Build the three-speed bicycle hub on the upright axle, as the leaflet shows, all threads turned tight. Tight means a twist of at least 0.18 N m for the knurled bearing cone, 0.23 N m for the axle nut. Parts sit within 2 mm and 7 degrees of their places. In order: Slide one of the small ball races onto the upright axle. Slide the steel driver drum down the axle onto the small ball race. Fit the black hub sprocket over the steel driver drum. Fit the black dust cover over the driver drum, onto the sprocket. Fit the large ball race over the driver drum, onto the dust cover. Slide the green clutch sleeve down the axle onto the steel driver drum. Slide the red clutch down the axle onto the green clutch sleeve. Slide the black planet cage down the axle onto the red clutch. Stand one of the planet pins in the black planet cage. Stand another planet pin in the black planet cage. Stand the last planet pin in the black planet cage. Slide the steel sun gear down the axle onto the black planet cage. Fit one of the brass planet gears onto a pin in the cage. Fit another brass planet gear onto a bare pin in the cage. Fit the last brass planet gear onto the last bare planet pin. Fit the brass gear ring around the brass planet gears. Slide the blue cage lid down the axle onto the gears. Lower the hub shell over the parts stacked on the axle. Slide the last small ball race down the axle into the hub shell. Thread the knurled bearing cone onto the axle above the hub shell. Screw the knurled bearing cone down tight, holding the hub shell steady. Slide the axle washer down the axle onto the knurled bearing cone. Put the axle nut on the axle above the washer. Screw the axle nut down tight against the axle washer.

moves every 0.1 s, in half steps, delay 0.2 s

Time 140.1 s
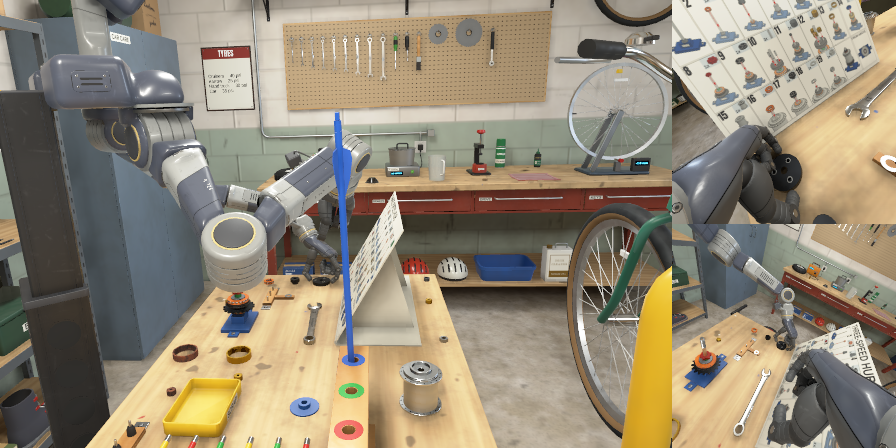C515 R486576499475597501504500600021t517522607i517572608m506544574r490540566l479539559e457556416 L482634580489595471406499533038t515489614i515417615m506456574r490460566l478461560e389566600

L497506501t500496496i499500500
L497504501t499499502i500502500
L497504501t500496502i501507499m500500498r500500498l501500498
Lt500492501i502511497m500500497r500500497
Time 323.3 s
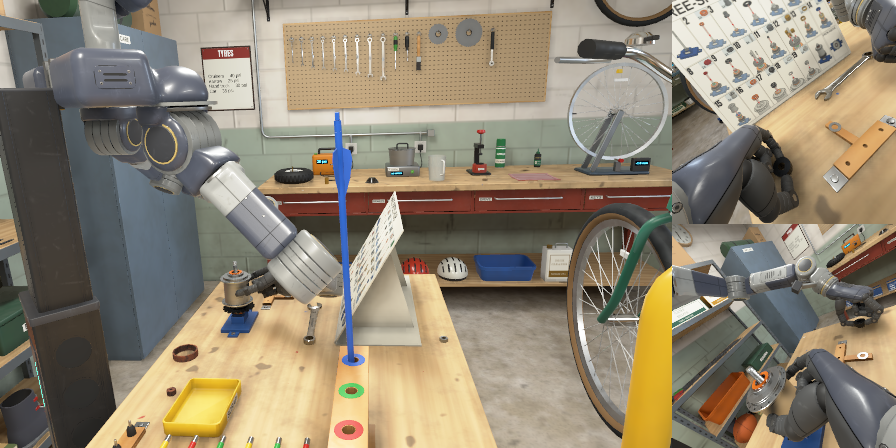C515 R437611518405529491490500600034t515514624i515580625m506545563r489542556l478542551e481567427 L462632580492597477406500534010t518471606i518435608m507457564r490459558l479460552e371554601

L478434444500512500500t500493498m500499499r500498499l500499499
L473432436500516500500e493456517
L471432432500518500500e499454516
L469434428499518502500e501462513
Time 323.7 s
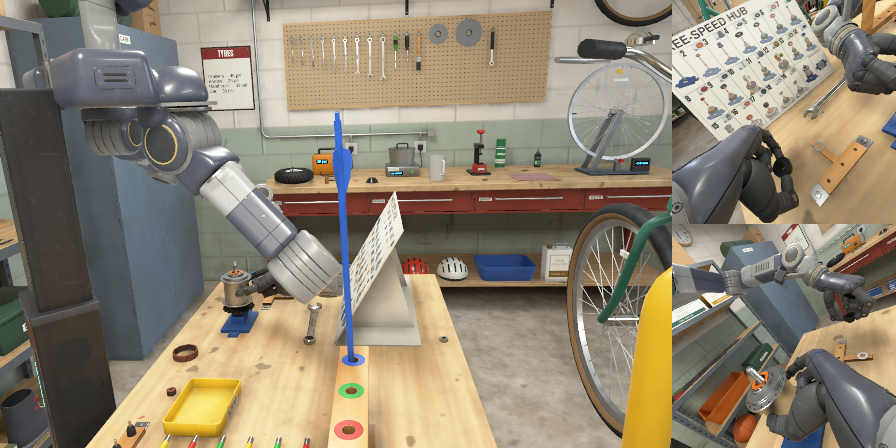C515 R437611518405529491490500600034t515514624i515580625m506545563r489542556l478542551e481567427 L459620571490597478408500540011t518471606i518435608m507456563r490458556l478459551e368547604

L464438428499522502500e502466511
L463440427500524500500e506468509
L461446423500524500500e513470506
L460454420497524501500e518474505
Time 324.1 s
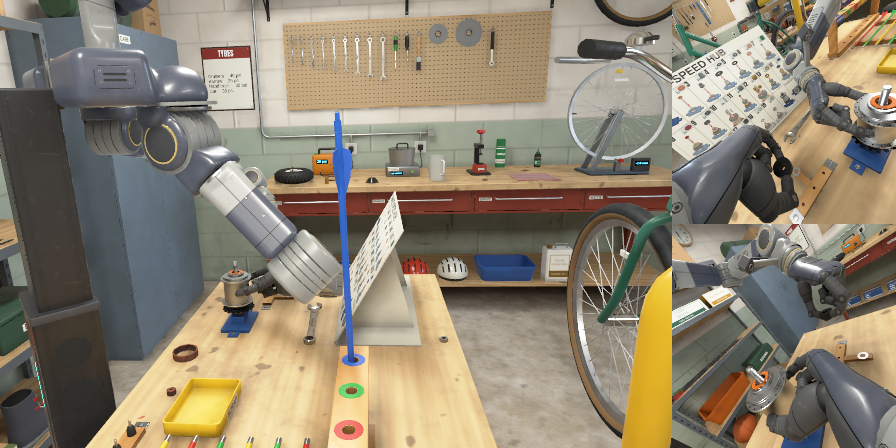C515 R437611518405529491490500600034t515514624i515580625m506545563r489542556l478542551e481567427 L452606556487597480415500553012t518472607i518435608m507455563r490457556l478458551e367537607

L461462415497522501500
L465470413500520500500
L470478419500518500500
L475486433499514502500e542492495
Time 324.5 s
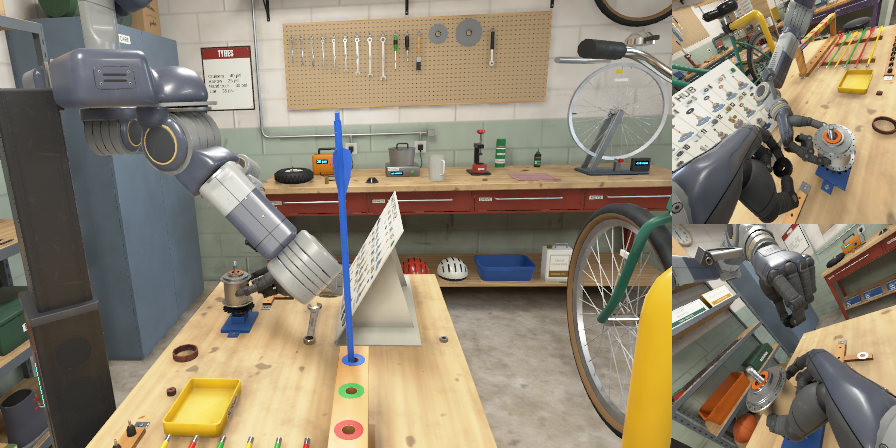C515 R437611518405529491490500600034t515514624i515580625m506545563r489542556l478542551e481567427 L443595536483597483428500569012t518472607i518435608m507455563r490457556l478458551e373530609

L482492452500510500500e531492497
L488496468498506499500e519500496
L494498484
L496498495
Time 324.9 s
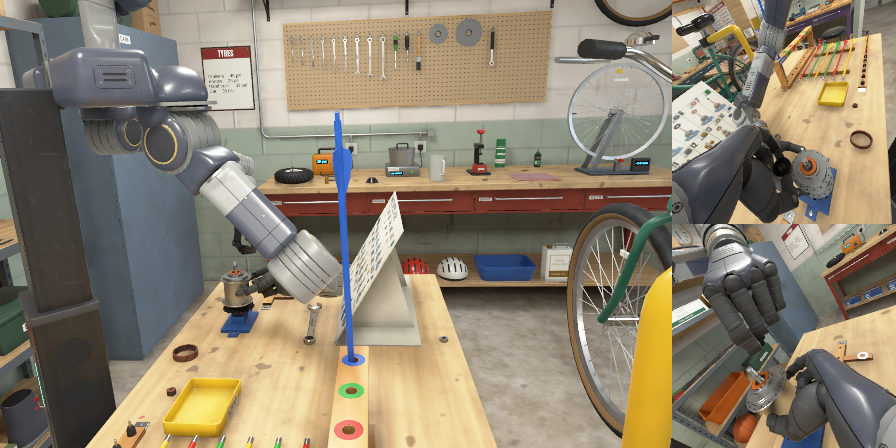C515 R437611518405529491490500600034t515514624i515580625m506545563r489542556l478542551e481567428 L438592524481597485434499575012t518472607i518435608m507455563r490457556l478458551e380528608

hold
hold
hold
hold
L497500501
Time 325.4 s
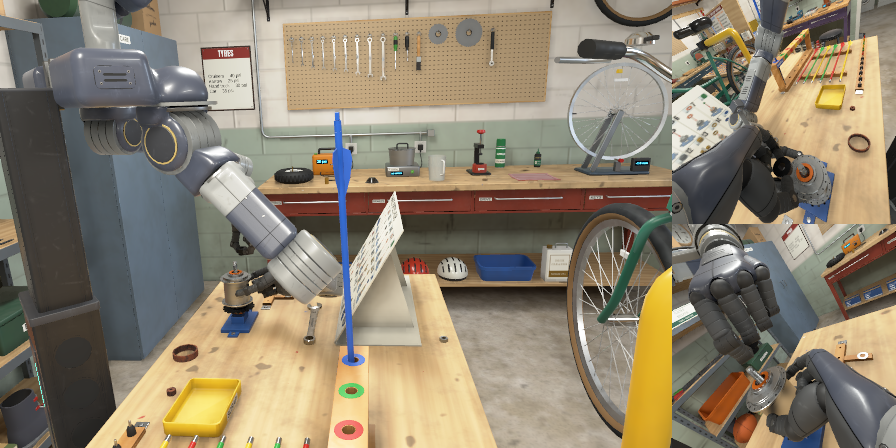C515 R437611518405529491490500600034t515514624i515580625m506545563r489542556l478542551e481567427 L438592522481597484435500576012t518472607i518435608m507455563r490457556l478458551e381529607

hold
hold
L498500499
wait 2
L490500493
L483502486503500499500
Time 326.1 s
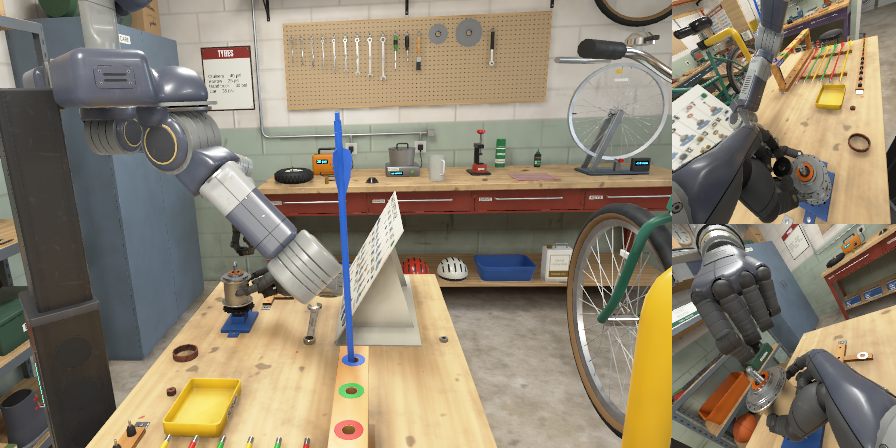C515 R437611518405529491490500600034t515514624i515580625m506545563r489542556l478542551e481567427 L438592522481597484435500576012t518472607i518435608m507455563r490457556l478458551e381529607

L478504483
L478506483
L486506488
Rt501529494r500501500 L493508493
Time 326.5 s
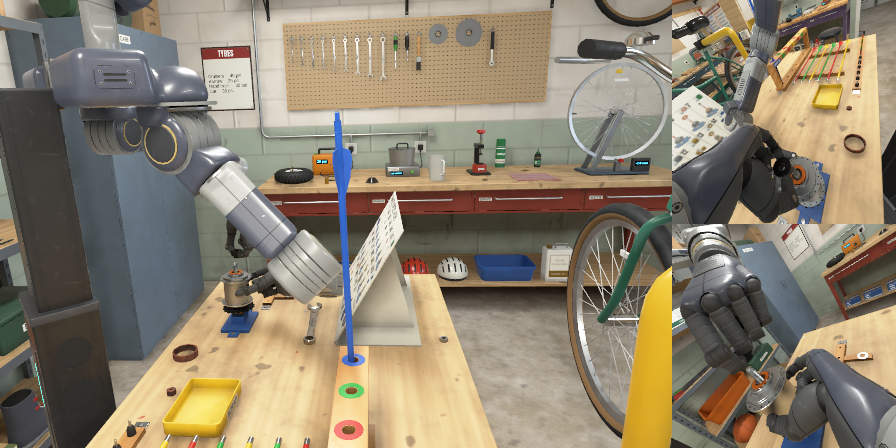C515 R437611518405529491490500600034t515514624i515580625m506545563r489542556l478542551e481567427 L435593519482597485435499576012t518472607i518435608m507455563r490457556l478458551e381528607

L497508498
L498508499
L498508499
L497508498
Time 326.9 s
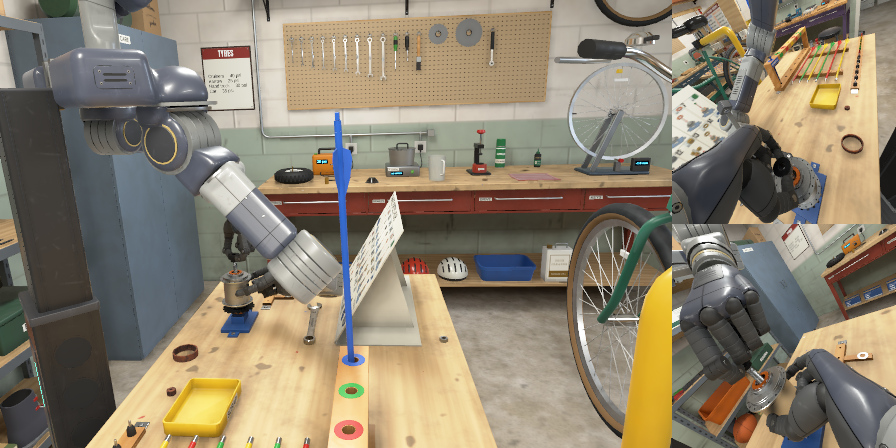C515 R437611518405529491490500600034t515514624i515580625m506545563r490543556l478542551e481567427 L434595518482597485435499576012t518472607i518435608m507455563r490457556l478458551e381529607

hold
hold
hold
L498508499
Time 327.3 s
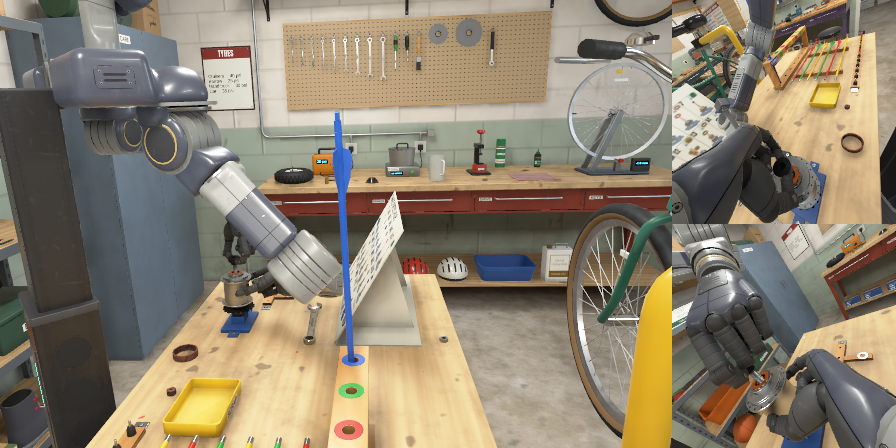C515 R437611518405529491490500600034t515514624i515580625m506545563r490543556l478542551e481567427 L433596518482597485435499576012t518472607i518435608m507455563r490457556l478458551e382531607

L498516499e506500499
L498520499e504506498
L497522501e502510497
L497518501e499512497
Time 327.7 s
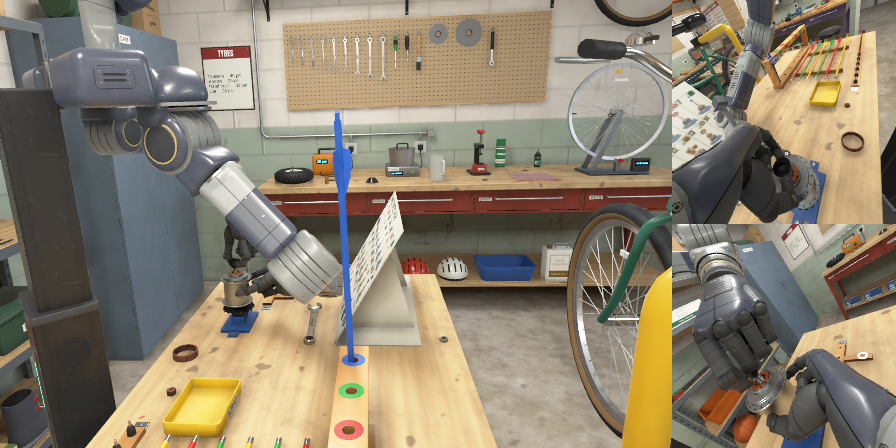C515 R437611518405529491490500600034t515514624i515580625m506545563r490543556l478542551e481567427 L434599518482597485435499576012t518472607i518435608m507455563r490457556l478458551e382531607

L498512499500504500500
L498506499502528501500
L498502499503556499500
L498502496500576500500
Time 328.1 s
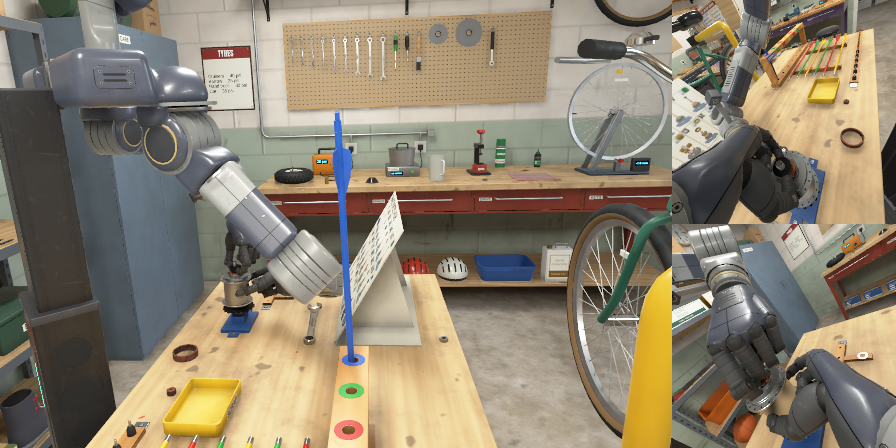C515 R437611518405529491490500600034t515514624i515580625m506545563r490543556l478542551e481567427 L434602518480597487442499581012t518472606i518435608m507455563r490457556l478458551e384533606

L498500496500590500500e574522466
L496500495500596500500
L496500495499596502500e595504446
L496500495499596502500
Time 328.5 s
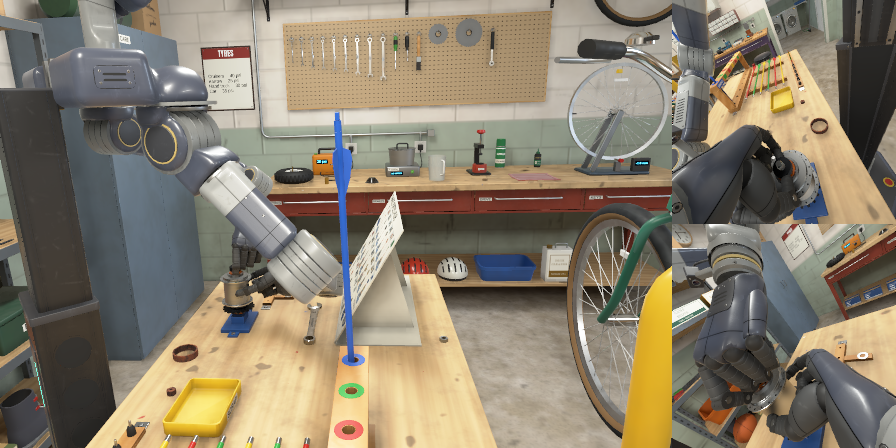C515 R437611518405529491490500599034t515514624i515580625m506545563r490543556l478542551e481567428 L434602518477597502502498600012t518472607i518436607m507455563r490457556l478458551e399537599

L494500494500596500500e588490434
L493500496500596500500e581486430
L493500496500596500500e575482425
L492500497502596501500e566482424
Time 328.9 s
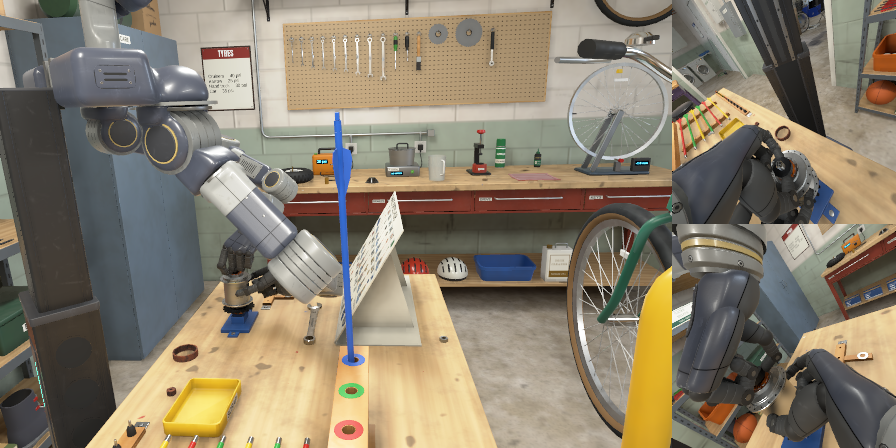C515 R437611518405529490490500599034t515514624i515580625m506545563r490543556l478542551e481567428 L434602518483597517568499573012t519472607i518436607m507455563r490457556l478458551e418535585

L492500497502594501500e555484426
L492500497500594500500e545484429
L493500500500596500500e537478438
L493500500500596500500e536456435
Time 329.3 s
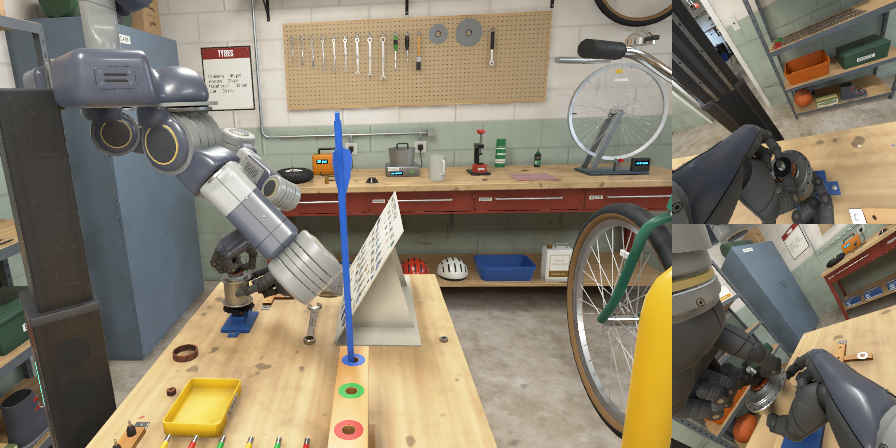C515 R437611518405529491490500600034t515514624i515580625m506545563r490543556l478542551e481567427 L433602518496597523598499519012t519472607i518436607m507455563r490457556l478458551e428532573

L493500500500596500500e530450441
L493500500500596500500t500491496i501509497
L493500503501596498500e514472461
L493500503501596498500
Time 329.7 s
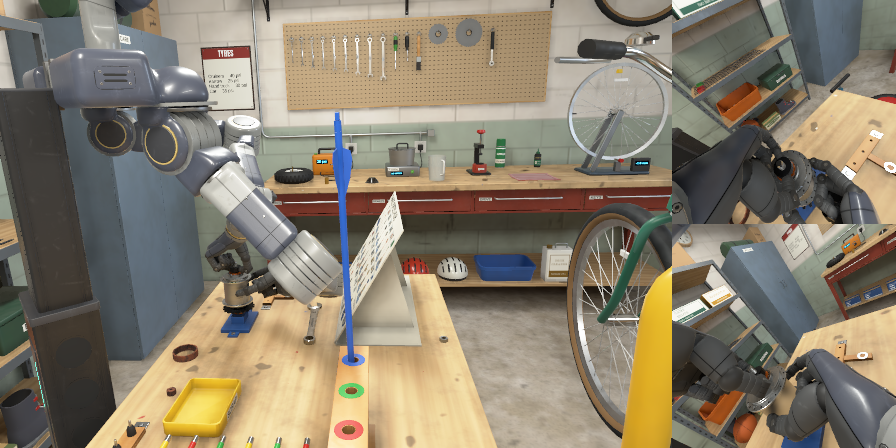C515 R437611518405529491490500600034t515514624i515580625m506545563r490543556l478542551e481567427 L433602518514597519581499441012t519472607i518436607m507455563r490457556l478458551e437523557

L493500503502592501500e508470474
L496498502502582501500
L496498502500568500500
L494500501498540499500
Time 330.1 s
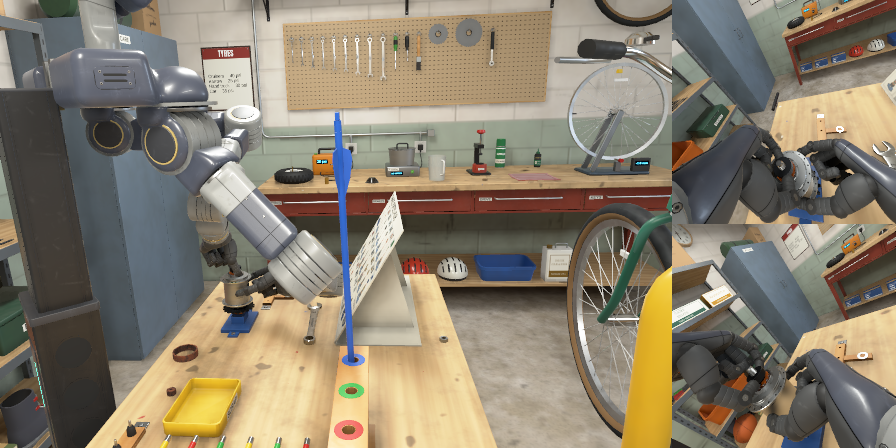C515 R437611518405529491490500600034t515514624i515580625m506545563r490543556l478542551e481567427 L433602518522597508532500405012t520472607i518436608m507455563r490457556l478458551e438519552

L496500499
hold
hold
L496500499500498500500t499496498i501505498
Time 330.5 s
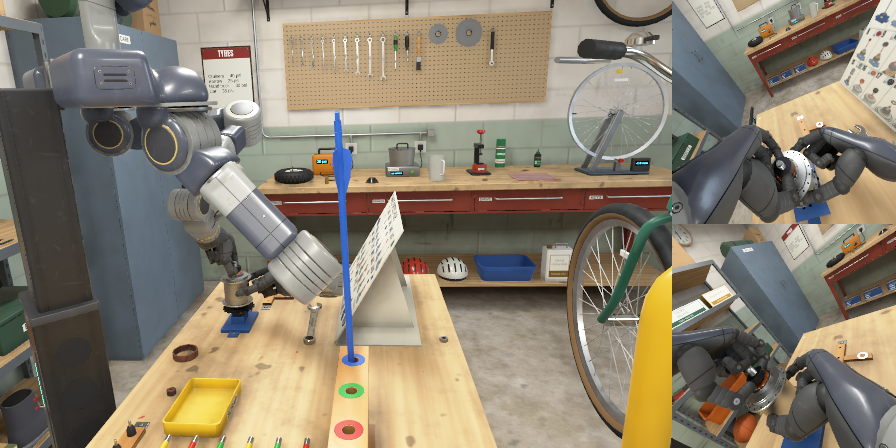C515 R437611518405529491490500600034t515514624i515580625m506545563r490543556l478542551e481567427 L433602518524597501508499400012t520472607i517435608m507455563r490457556l478458551e438516551

Lt500501500i500501500
L496500499500496500500t500502500i500499500
L496500499500490500500t500503500i500498500
L497500498500468500500t499504501i499496500
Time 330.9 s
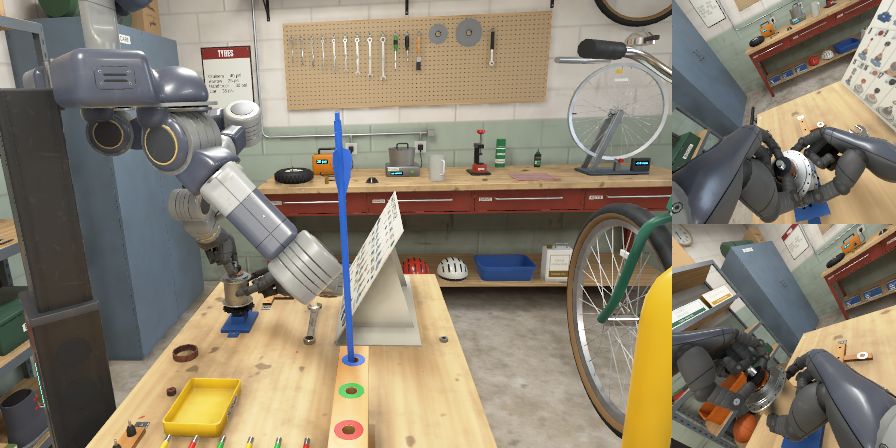C515 R437611518405529491490500600034t515514624i515580625m506545563r490543556l478542551e481567427 L433602518523597502509500400013t520473607i517435608m507455563r490457556l478458551e438516551

L499498497500440500500t498506500i499493500m500501503r500501502l500501501e499514509
L499498497500418500500t498504499i499493499m500501507r500504504l501502505
L499500497500404500500t498502499i500497499m500502507r500501505l500501504
L499500497500400500500m500501507r500501503l501502504e489528534
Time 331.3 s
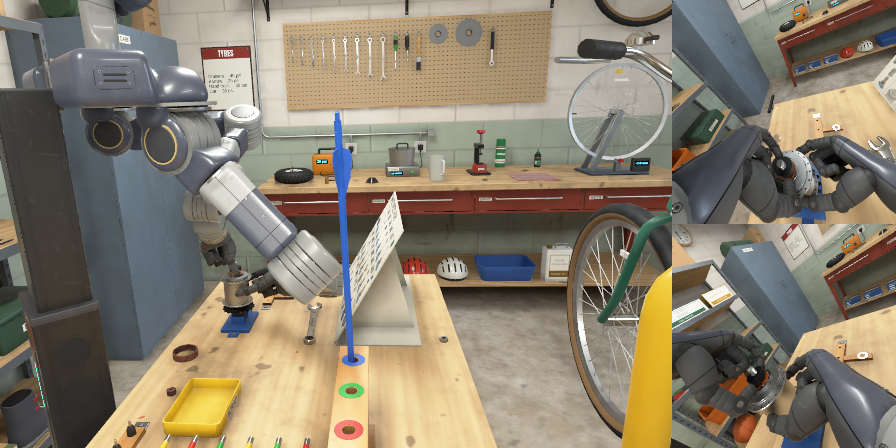C515 R437611518405529491490500600034t515514624i515580625m506545563r490543556l478542551e481567427 L433602518521597509541500409021t519478607i517429608m507456564r490457556l478459551e438518552

L500500500500400500500i500501500m500500505r500500506l501501504
L500500500498400499500l501501504e480522551
L500500500498400499500m500499502r500501505
L500498500498400499500e467516567
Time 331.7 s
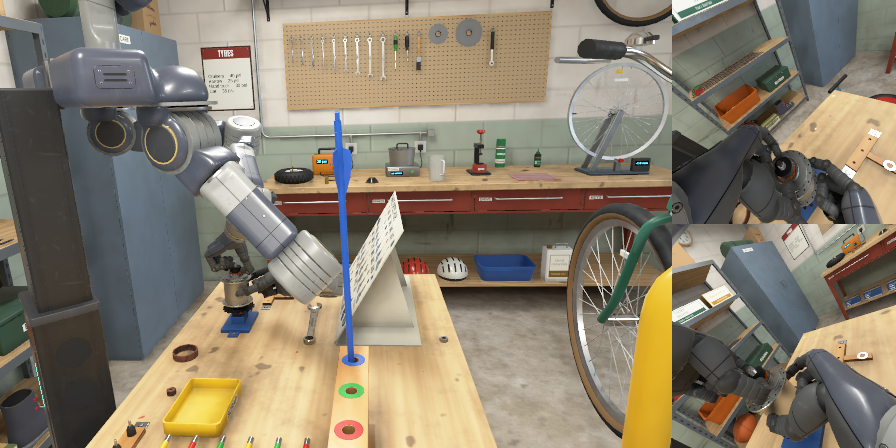C515 R437611518405529491490500600034t515514624i515580625m506545563r490543556l478542551e481567428 L433602518506597522596500473022t517479606i517427607m507457573r490460564l479461558e435526562

L502498501498398499500l500500501
L502500501498398499500e446518580
L499500502498400499500
L498498503498400499500e429510580
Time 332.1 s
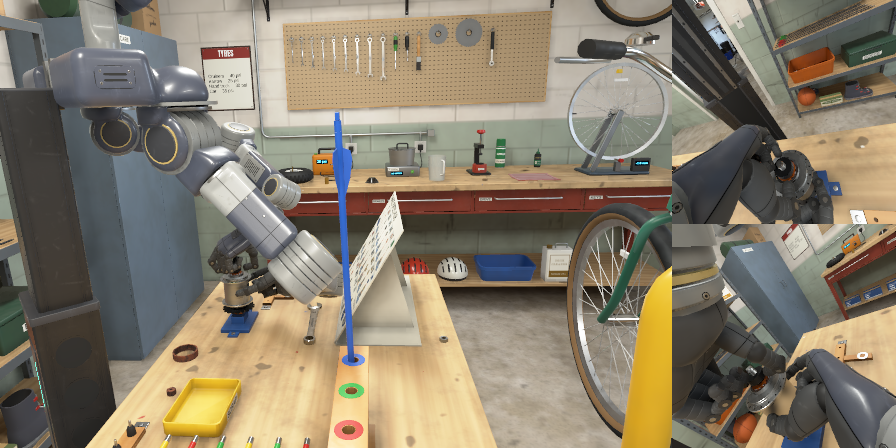C515 R437611518405529491490500600034t515514624i515580625m506545563r490543556l478542551e481567427 L434602518492597521592499540022t517479606i517427607m507456574r490460566l479461559e428529573

L498498503498400499500
L497500505500400500500e412502573
L497500505501400498500
L498498503499398497500e406486557
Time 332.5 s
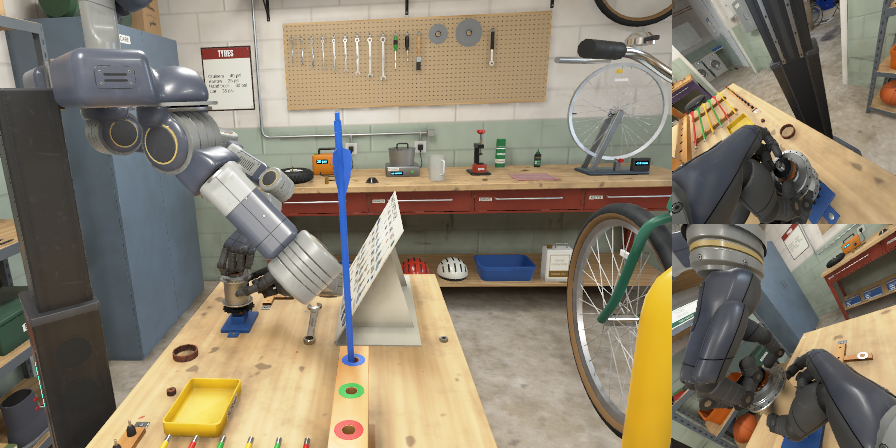C515 R437611518405529491490500600034t515514624i515580625m506545563r490543556l478542551e481567427 L433602518479598507528499596022t517479606i517427607m507456574r490460566l479461559e408532595

L496498502499400497500t500496500i500504500
L496500502501414498500t500488500i501511500e444460530
L497500501498430499500t500497499i501502499r500500499e475444515
L498498499498458499500t500497500i500501500r500499500
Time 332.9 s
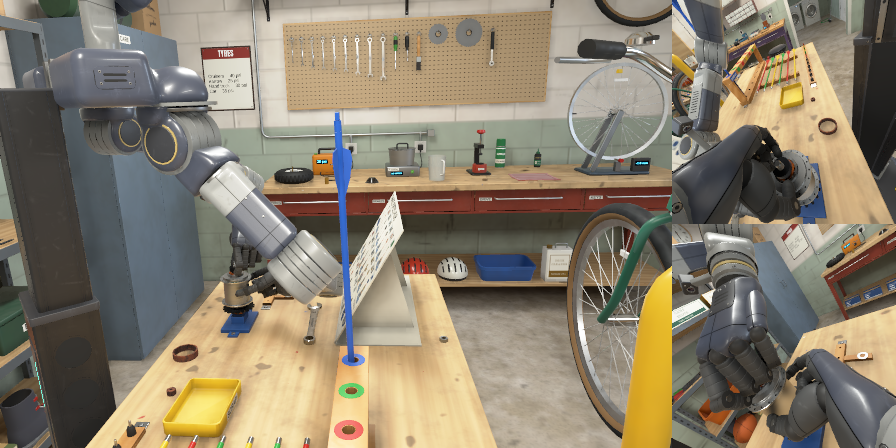C515 R437611518405529491490500600034t515514624i515580625m506545563r490543556l478542551e481567427 L433602518481598492457499590016t517475606i517431608m507456574r490460566l479461559e391526605

L498498499500488500500t500503500i500503499
L497500498500502500500t500498499i501508498m500500498r500499498l500499498
L497500498500508500500t501494497i502510496m500500497r500500497l501500497
L497500501500530500500t501493497i502509496m500500497l501500497
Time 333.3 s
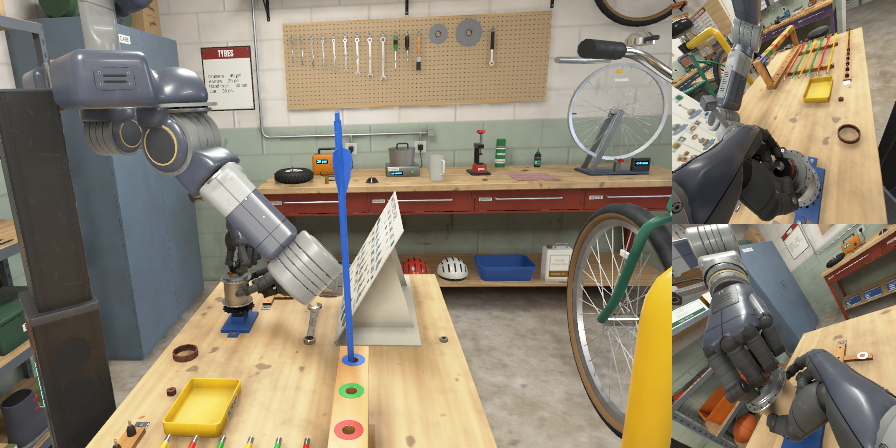C515 R437611518405529491490500600034t515514624i515580625m506545563r490543556l478542551e482567427 L434602518483598488441500581014t517474606i517433607m507456574r490459566l479461559e390520605

L498500499500558500500t501492497i502511496m500500497r500500497l501499498
L497500498500580500500m500500497r499500497l500500498
L497500498500596500500m500500497l500500498e569536462
L495500497500602500500m500500497r500500497l500500498
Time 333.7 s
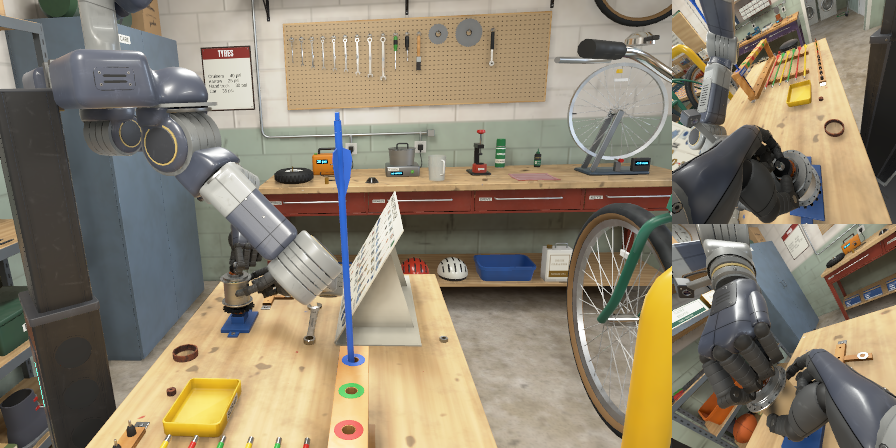C515 R437611518405529491490500600034t515514624i515580625m506545563r490543556l478542551e482567427 L434602518480598494469499595011t518472606i518435607m507456570r491459562l479460556e392526605

L496500495500602500500m500500497l500499498e593510437
L495500497500602500500e594496429
L495500497500602500500m500500497r500499497l500499498
L494500498500602500500e575492421
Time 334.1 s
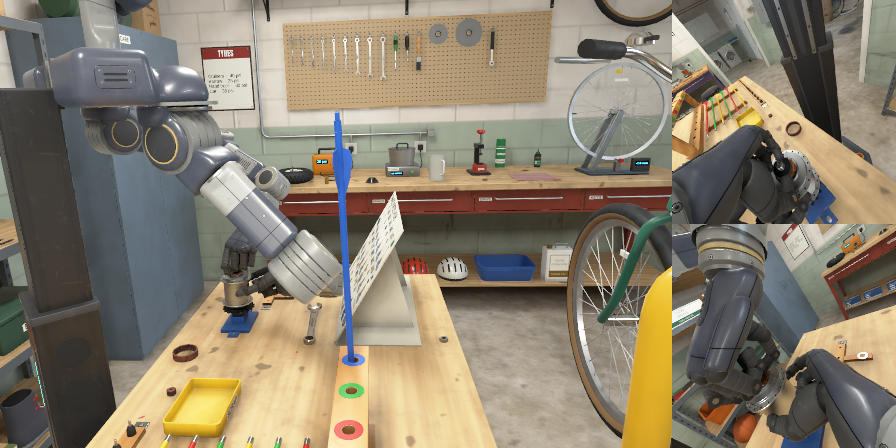C515 R437611518405529490490500599034t515514624i515580625m506545563r490543556l478542551e481567427 L434602518482598509544500590011t518472606i518436607m507456566r490460559l479460554e409531594

L494500498500602500500e568486418
L494500498503602499500m500499498r499499499l500499499
L493500500503602499500e548480426
L493500500500602500500
